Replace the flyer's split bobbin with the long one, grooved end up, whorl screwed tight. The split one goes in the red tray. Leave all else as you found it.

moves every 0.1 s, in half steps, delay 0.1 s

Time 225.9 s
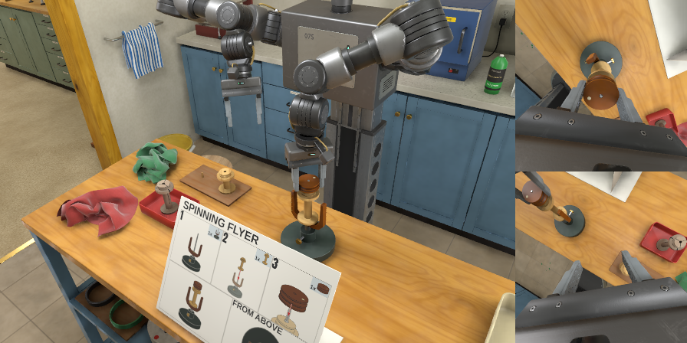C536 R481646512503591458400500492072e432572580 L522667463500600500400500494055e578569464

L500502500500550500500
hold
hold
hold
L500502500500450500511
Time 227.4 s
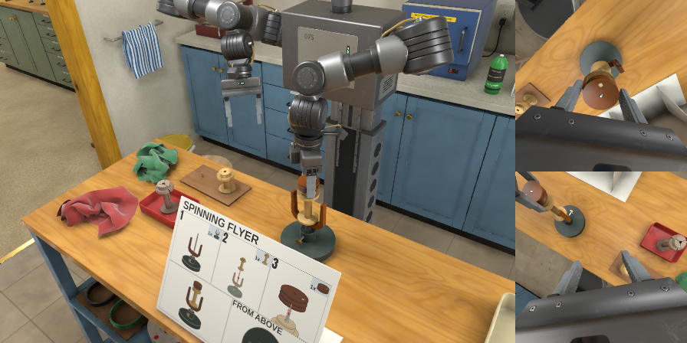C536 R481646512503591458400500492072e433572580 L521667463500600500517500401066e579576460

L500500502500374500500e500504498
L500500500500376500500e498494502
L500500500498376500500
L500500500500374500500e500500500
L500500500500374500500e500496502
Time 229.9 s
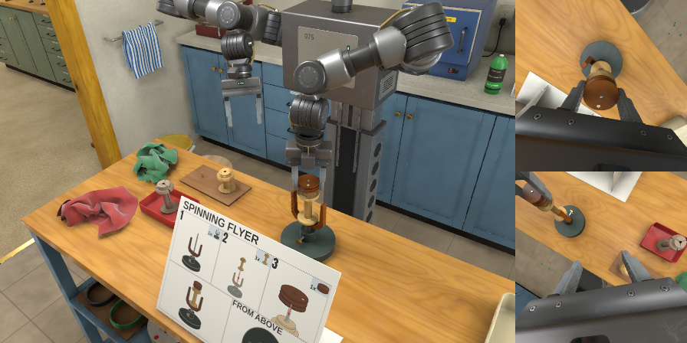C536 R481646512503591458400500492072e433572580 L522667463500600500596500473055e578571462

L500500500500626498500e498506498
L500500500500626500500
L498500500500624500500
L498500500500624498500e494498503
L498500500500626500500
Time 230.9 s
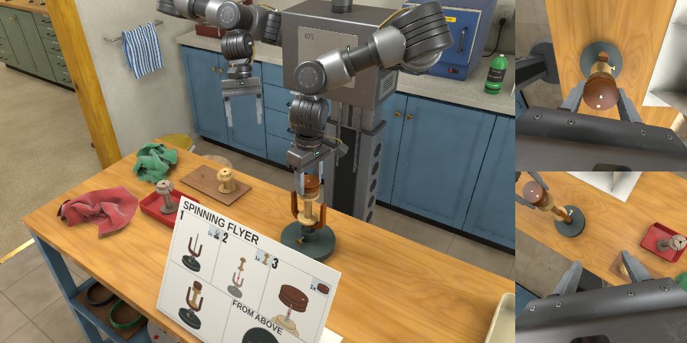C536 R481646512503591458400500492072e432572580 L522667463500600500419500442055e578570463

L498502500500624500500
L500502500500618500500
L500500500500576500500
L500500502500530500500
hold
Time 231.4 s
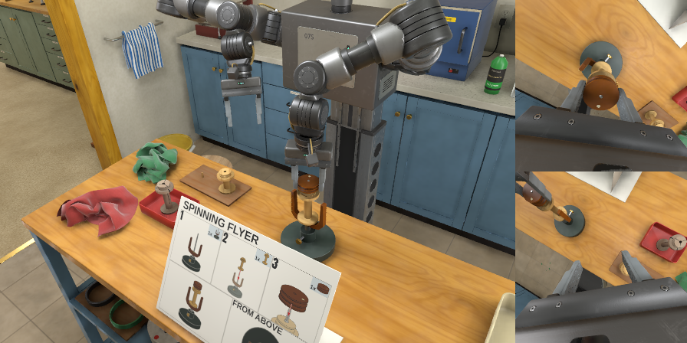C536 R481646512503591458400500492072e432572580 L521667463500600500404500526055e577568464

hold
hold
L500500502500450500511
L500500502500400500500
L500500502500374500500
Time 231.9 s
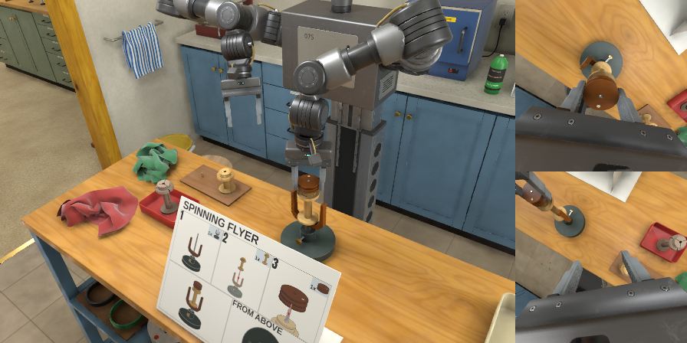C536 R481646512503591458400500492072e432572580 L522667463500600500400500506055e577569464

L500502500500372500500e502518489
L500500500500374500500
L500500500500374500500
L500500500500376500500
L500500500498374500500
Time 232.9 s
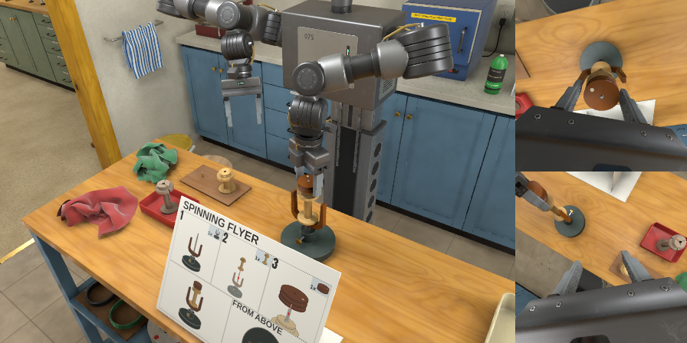C536 R481646512503591458400500492072e433572580 L521667463500600500558500419066e579579458

L500500500500374500500e500500500
L500500502500376500500e498494502
L500500502498376500500
L500498500498376500500e498496502
L500500500500374500500e502496502
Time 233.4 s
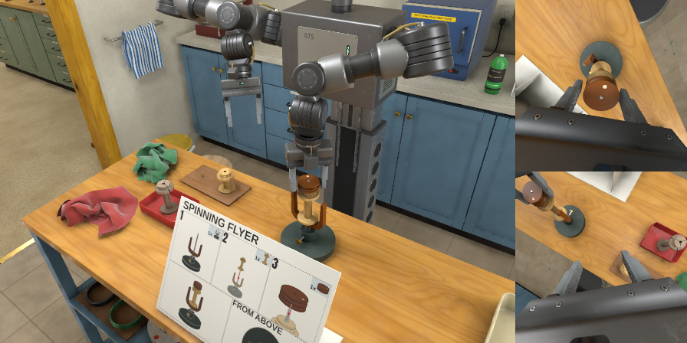C536 R481646512503591458400500492072e432572580 L521667463500600500599500517066e579578458

L500498500500374500500
L500500500500374500500e498496502
L502500500500374500500
L502500500500374500500e502504498
L500500500500376500500e500496502
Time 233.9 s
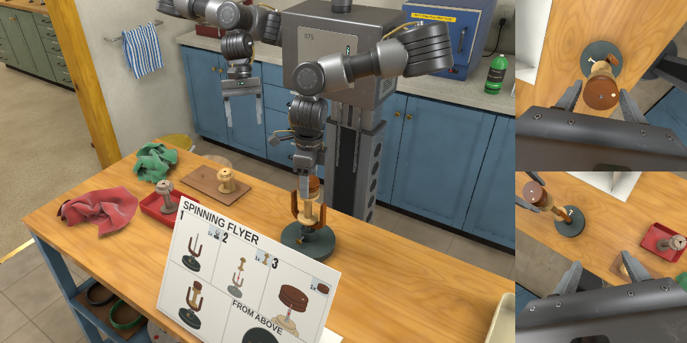C536 R481646512503591458400500492072e433572580 L522667463500600500527500596066e579578459

L500500500500392500460
L500498502500476500460e501490504
L500500502500564500460
L500498500500614500460
L500500500500624500490e495482509
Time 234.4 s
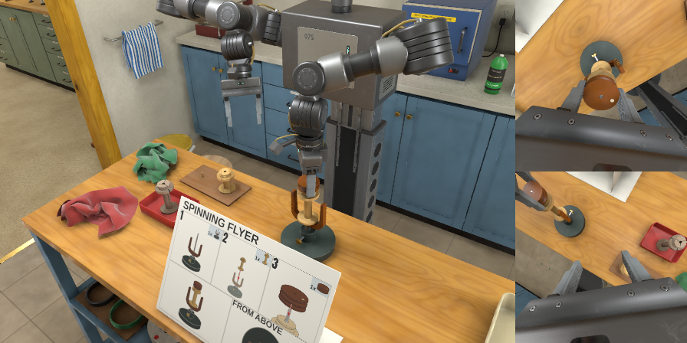C536 R481646512503591458400500492072e433572580 L522667463500600500505500600054e579576459

L500500500500626500490
L500500500500626500490
L500500502500626500500e494478513
L500500502500626500500
L500500502500624500500e498498502
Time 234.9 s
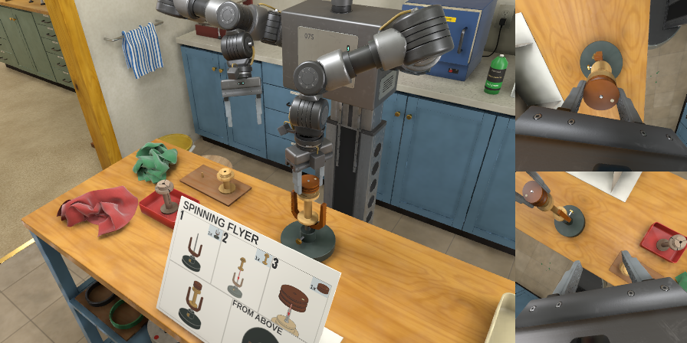C536 R481646512503591458400500492072e432572580 L522667463500600500592500538054e578572462

L500500502500624498500
L500500502500626498500e498504498
L500500500500626498500
L500500500500626498500
L500500500500626498500e498502500
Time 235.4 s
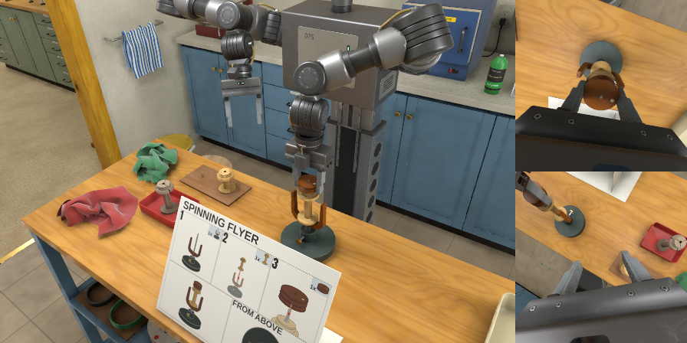C536 R481646512503591458400500492072e432572580 L522667463500600500575500434054e578571462

L500500500500624498500
L500500500500626500500e500506498
L500500500500624500500
L500500500500624500500e498500500
L500500500500624500500e500504498
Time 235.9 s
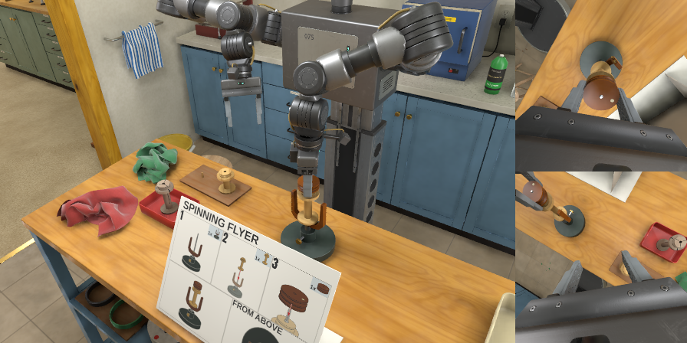C536 R481646512503591458400500492072e433572580 L522667463500600500472500404054e578571462

L500500500500624500500
L500500500500624500500e500502500
L500500500500626500500
L500500500500626500500
L500500500500616500500
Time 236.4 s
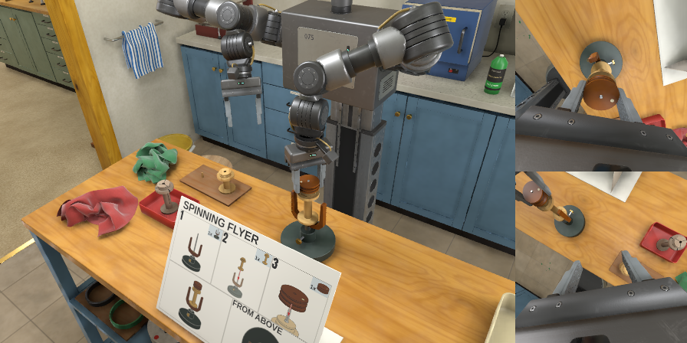C536 R481646512503591458400500492072e433573580 L522667463500600500401500483054e578571463

L500500500500576500500
hold
hold
L500500500500500500500
hold
L500500500500474500512
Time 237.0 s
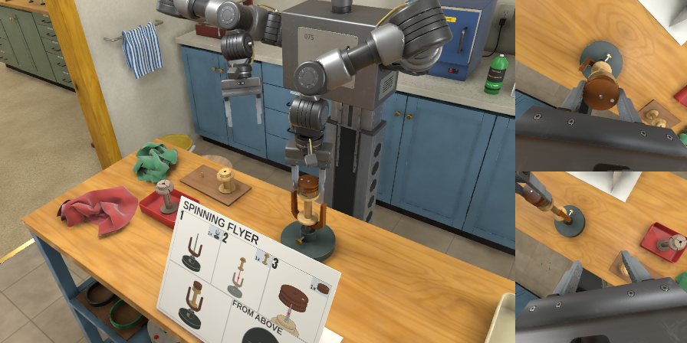C536 R481646512503591458400500492072e433572580 L522667463500600500404500527054e577569464

L500500500500426500500
L500500500500388500500
L500500500500376500500
L500500502500376500500
L500500502500376500500
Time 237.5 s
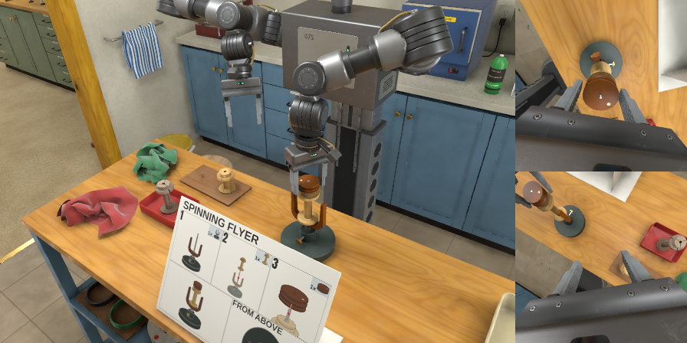C536 R481646512503591458400500492072e433572580 L521667463500600500413500451066e578572462

L500500500500374500500e503516491
L500500500500376500500
L500500500500376500500
L500500500500376500500
L500500500500376500500e500506498
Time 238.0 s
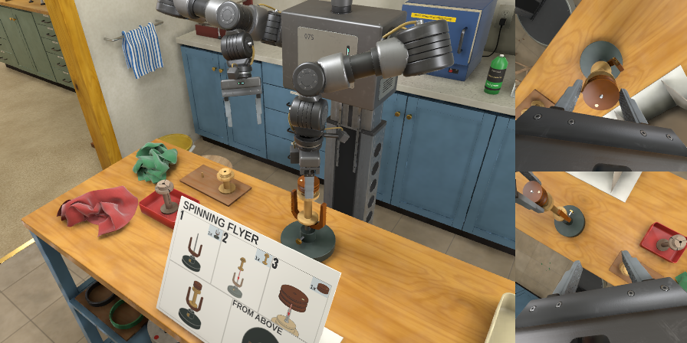C536 R481646512503591458400500492072e433572580 L521667463500600500507500400066e579577459

L500500500498376500500e498494502
L500500502498376500500
L500500502500376500500e498500500
L502500500500376500500e498496502
L500500500500374500500
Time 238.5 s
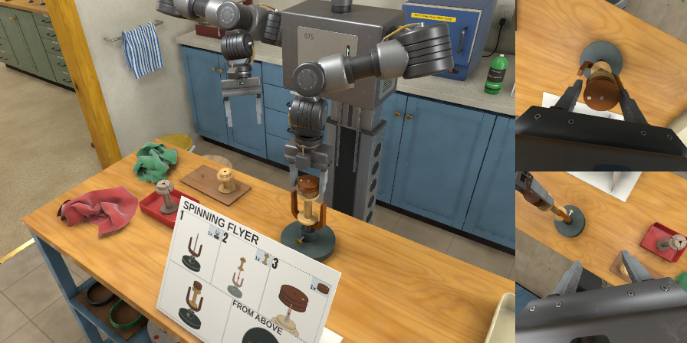C536 R481646512503591458400500492072e432572580 L522668463500600500593500463066e580579458

L500500500500376500500e498498502
L500500500500376500500e498494502
L500498500500376500500
L500498502500374500500e500498500
L502500500500374500500e500496502
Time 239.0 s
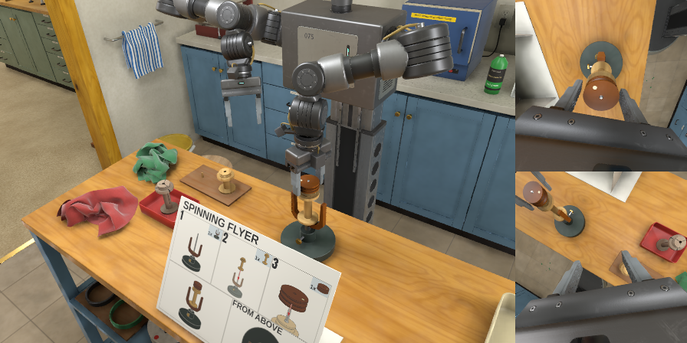C536 R481646512503591458400500492072e432572580 L521667463500600500574500567066e579579458

L500500500500374500500
L500500500500376500500e500498502
L500500500500374500500
L500500502500428500460
L500500500500524500460e497490505
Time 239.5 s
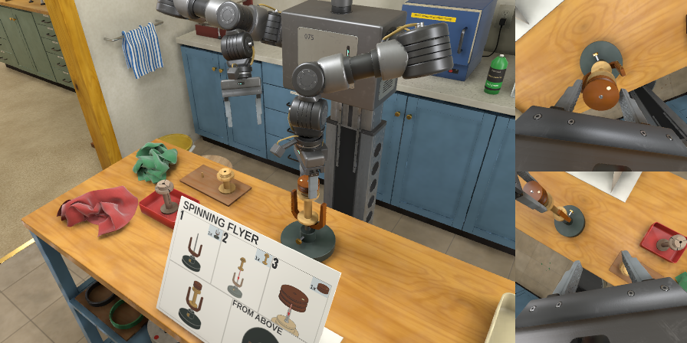C536 R481646512503591458400500492072e433573580 L521667463500600500474500597066e579579459

L500500500500596500460
L500498500500622500460
L500500502500626500490e497482509
L500500500500626500490
L500500500500626500490
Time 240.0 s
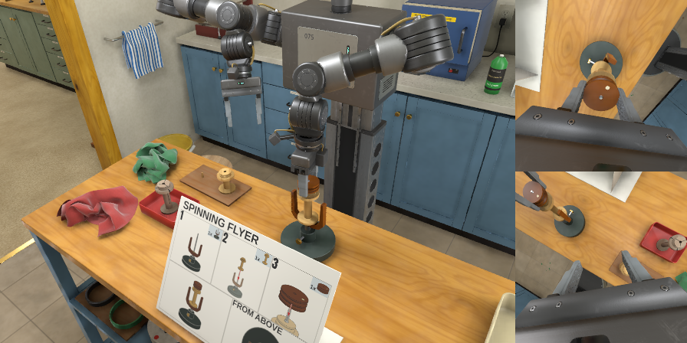C536 R481646512503591458400500492072e433572580 L521668463500600500557500582053e579575460

L500500500500626500500e496478513
L500500500500626500500
L500500500500626500500e499492504
L500500500500626500500
L500500500500624500500e500504498
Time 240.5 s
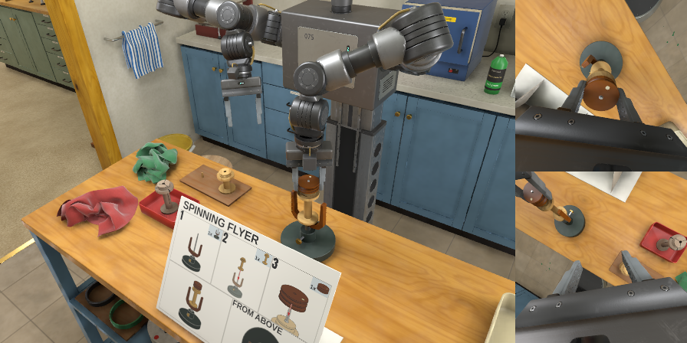C536 R481646512503591458400500492072e433572580 L522668463500600500599500484053e578571462

L500500500500626498500
L500500500500626500500
L500500500500624500500e500504498
L500500500500624498500
L498500500500624500500e500504498
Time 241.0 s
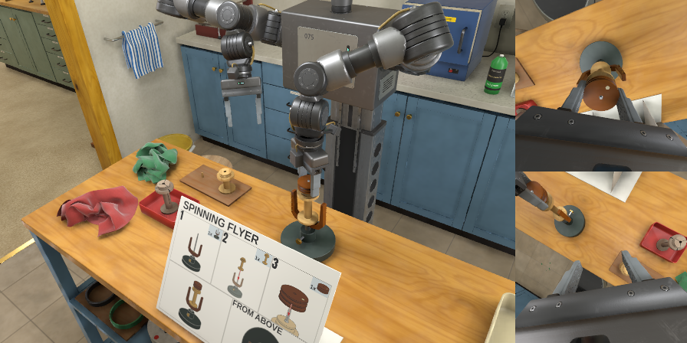C536 R481646512503591458400500492072e433572580 L522668463500600500528500404053e578571462

L498500500500624500500
L498500500500624500500e496496503
L498500500500626500500e500504498
L498500502500626500500
L498500502500626500500
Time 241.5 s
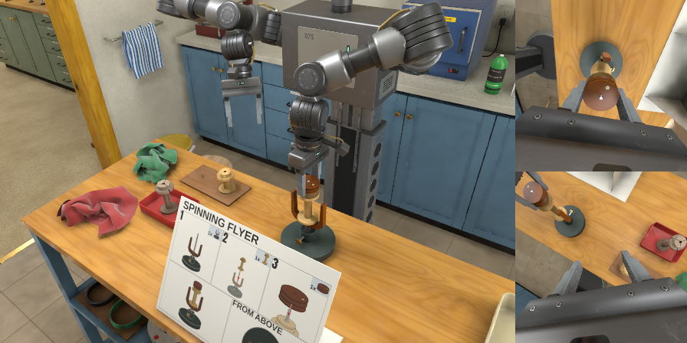C536 R481646512503591458400500492072e432572580 L522668463500600500426500433053e578571462

L500500502500626500500
L500500502500626500500
L500500502500598500500
L500500502500550500500
hold
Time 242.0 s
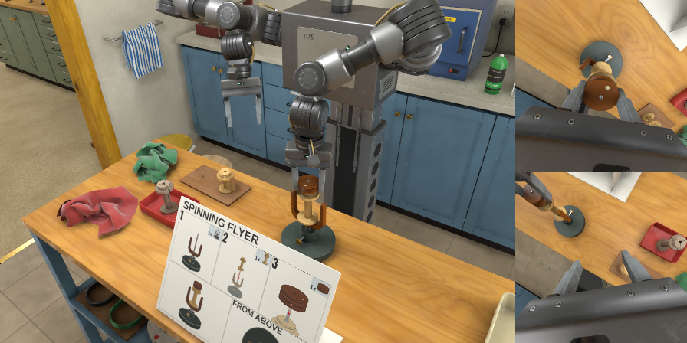C536 R481646512503591458400500492072e433572580 L521668463500600500403500525053e577568464

L500500502500502500500
hold
hold
L500500502500450500513
L500500502500402500500
L500498502500378500500
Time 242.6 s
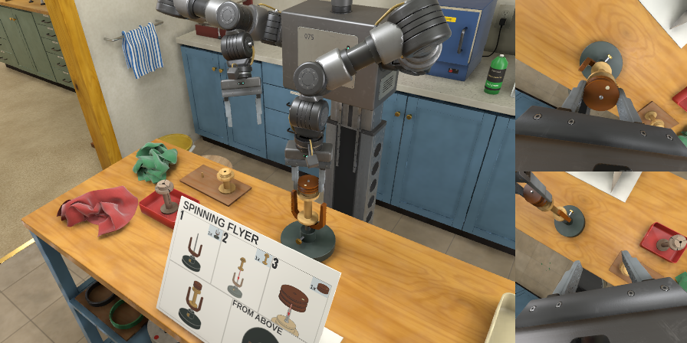C536 R481646512503591458400500492072e433572580 L522668463500600500401500516053e577568464

L500498500500374500500e504516489
L500500500500378500500
L500500500500378500500
L500500502500376500500
L500498500498378500500
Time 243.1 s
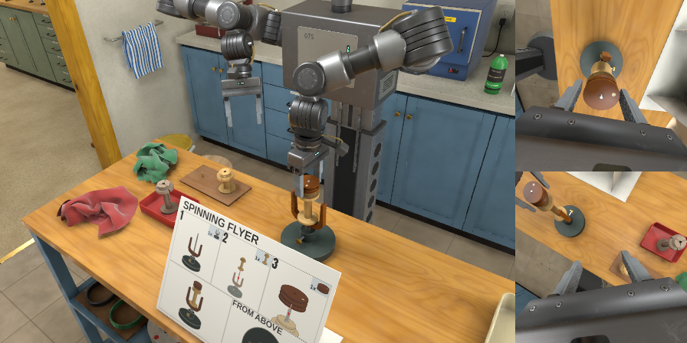C536 R481646512503591458400500492072e432572580 L521668463500600500441500419066e578573461

L500500500498378500500e503514493
L500500500500376500500
L500500500500376500500
L500500500500378500500
L500500500500378500500e500500500
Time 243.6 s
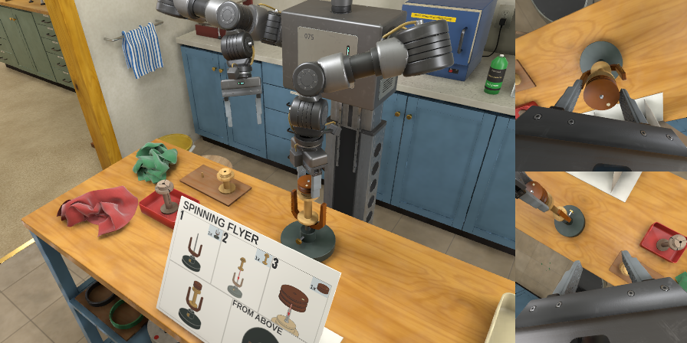C536 R481646512503591458400500492072e433572580 L521667463500600500546500411066e579578459

L502500500500376500500e499492504
L500498502500378500500
L500498502500378500500e498496502
L500500500500376500500
L500500500500376500500e498500500
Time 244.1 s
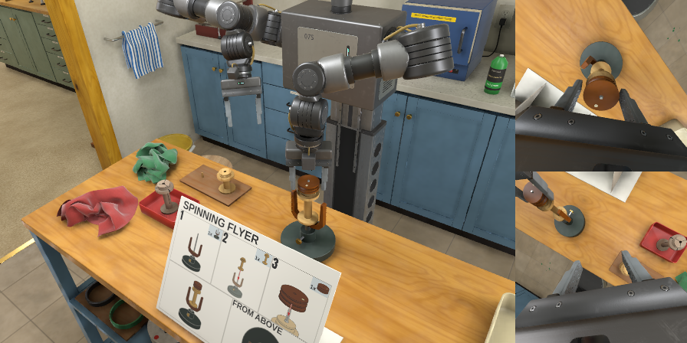C536 R481646512503591458400500492072e433572580 L522667463500600500600500500066e580578458

L500500500500378500500e498494502
L502500500500378500500
L500500502500378500500e500500500
L500500500500378500500e496498503
L500498500500378500500
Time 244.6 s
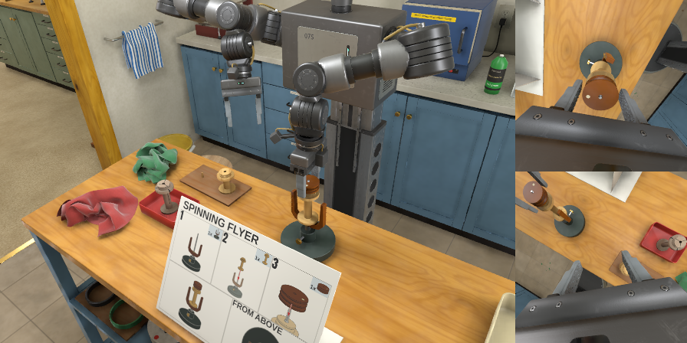C536 R481646512503591458400500492072e432572580 L522668463500600500544500590066e580578458

L500500500500386500460e501510496
L500500500500426500460
L500500500500472500460
L500500502500496500460
L500500502500500500490
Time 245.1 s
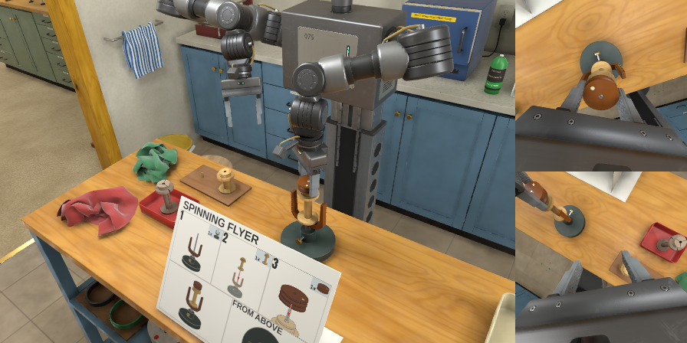C536 R481646512503591458400500492072e432572580 L522668463500600500469500595055e580579458

L500500502500500500490
L500500502500500500490
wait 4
L500500502500546500500
L500500502500592500500
L500500502500612500500e495482509
L500500502500614500500
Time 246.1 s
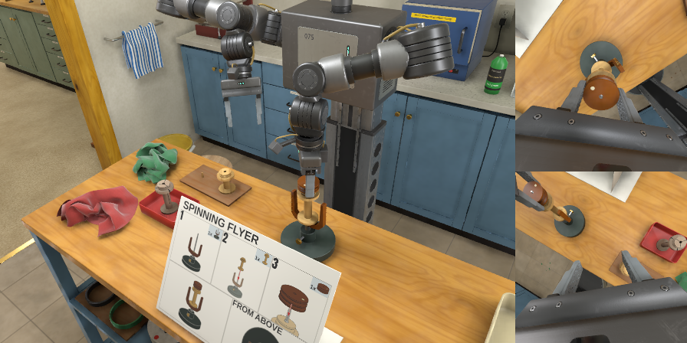C536 R481646512503591458400500492072e432572580 L522668463500600500510500599055e580579458

L500500502500614500500
L500500502500616500500e494482511
L500500502500614500500
L500500502500614498500
L500500502500614498500
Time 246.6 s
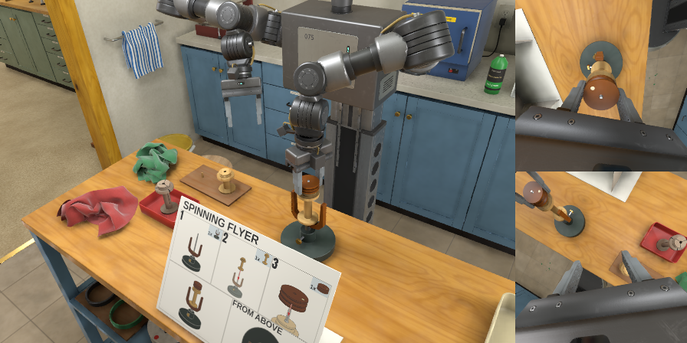C536 R481646512503591458400500492072e433573580 L522668463500600500590500543055e579574461

L500500502500614500500e494480511
L500500502500614500500e497492505
L500500502500614498500
L500500502500614498500
L500500502500614500500e500504498
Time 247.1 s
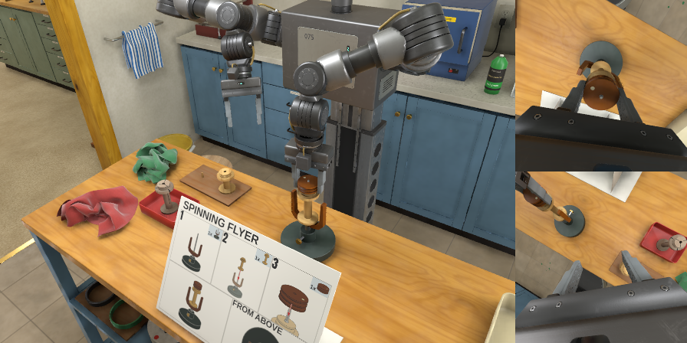C536 R481646512503591458400500492072e432572580 L522668463500600500583500445055e578571462

L500500502500614500500
L500500502500614498500e500504498
L500500502500614500500
L500500502500614500500
L500500502500616500500e498502500
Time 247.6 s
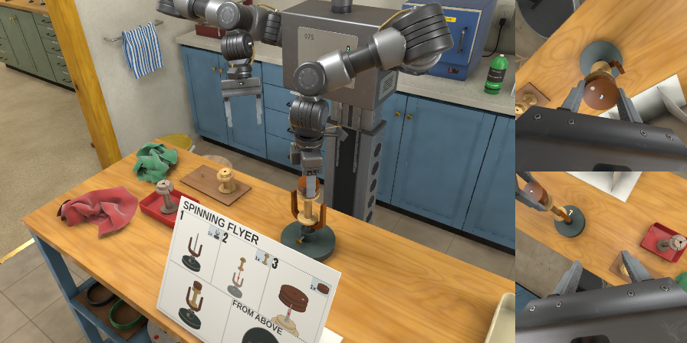C536 R481646512503591458400500492072e433572580 L522668463500600500496500400055e578571462

L500502502500614500500
L500502502500614500500e498500500
L500502502500612500500e499506496
L500502502500602500500
L500502502500590500500
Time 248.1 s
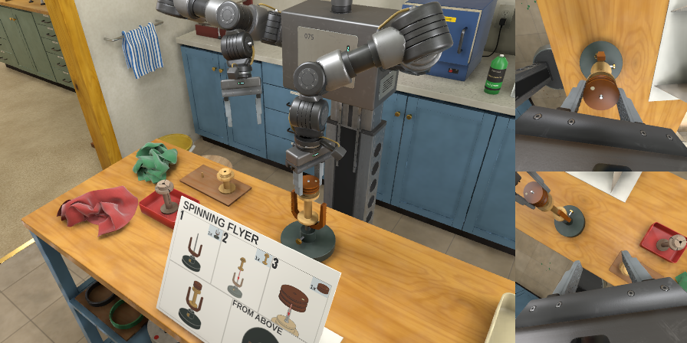C536 R481646512503591458400500492072e432572580 L522668463500600500413500450055e578571462

L500502502500584500500
L500502502500580500500
L500500500500554500490
L500500500500524500490
L500500498500506500490
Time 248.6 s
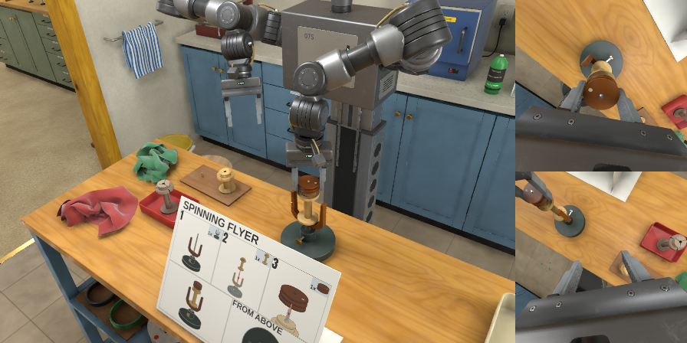C536 R481646512503591458400500492072e432572580 L522668463500600500400500508054e577569464

hold
hold
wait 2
L500500500500500500526
hold
hold
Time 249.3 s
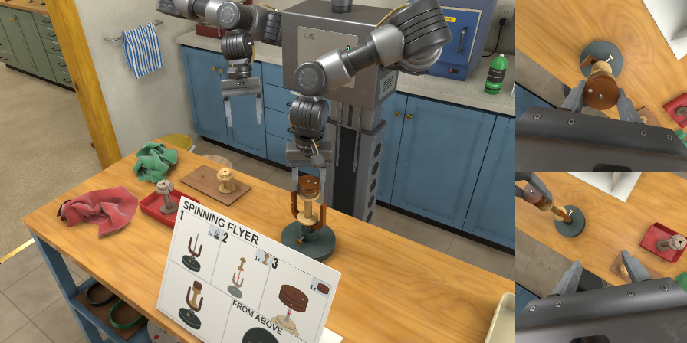C536 R481646512503591458400500492072e432572580 L522668463500600500400500510058e577569464

hold
hold
hold
L500484500
L500458500
L507430495496496503500
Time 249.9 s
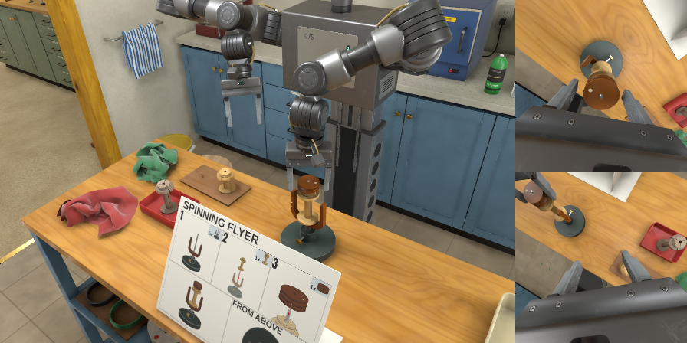C536 R481646512503591458400500492072e432572580 L522667463500600500400500510080e577568464

L518412487492492510500
L532416474487488518500
L548438463482484527500
L555456456481480532500
L557462452481478534500
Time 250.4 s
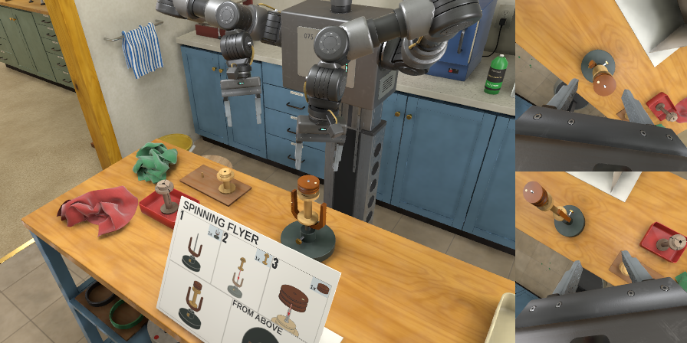C536 R481646513503591458400500492072e432572580 L527648459488599491401488502080e595559466

L549466457483480531500
L537472469486486525500e592528490
L523480482491490516500e561528489
L510492490
hold
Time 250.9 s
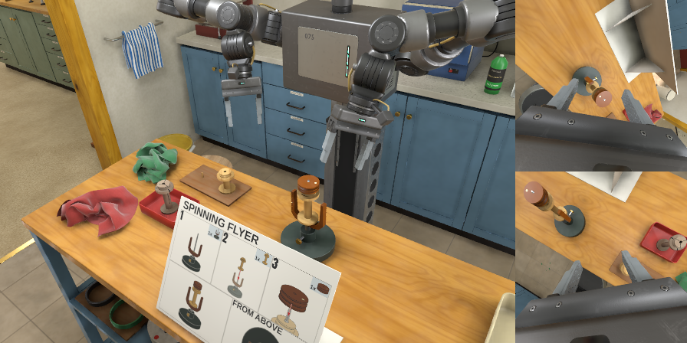C536 R481646512503591458400500492072e432572580 L539640449467591474407464491080e621563463

hold
hold
hold
hold
hold
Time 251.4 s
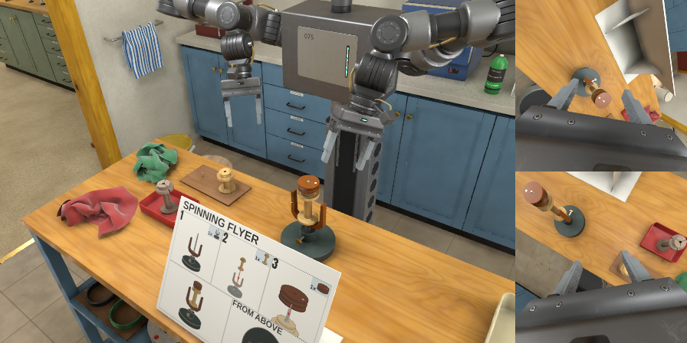C536 R481646512503591458400500492072e432572580 L539640449467591474407464490080e621563463

hold
hold
hold
hold
hold
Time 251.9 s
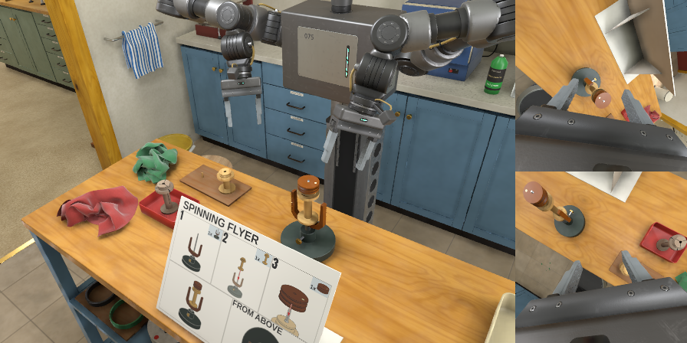C536 R481646512503591458400500492072e433572580 L539640449467591474407464490080e621563463

hold
hold
hold
hold
hold
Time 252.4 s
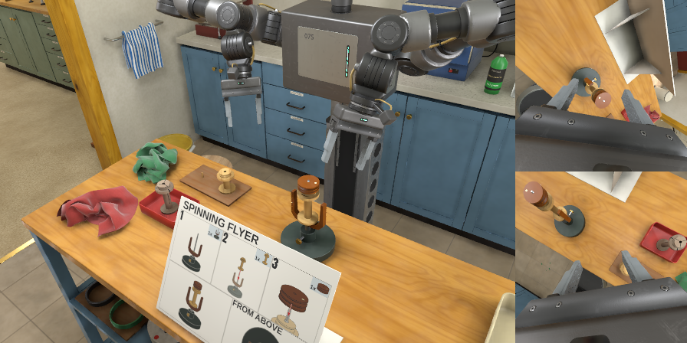C536 R481646512503591458400500492072e433572580 L539640449467591474407464490080e621563463

done
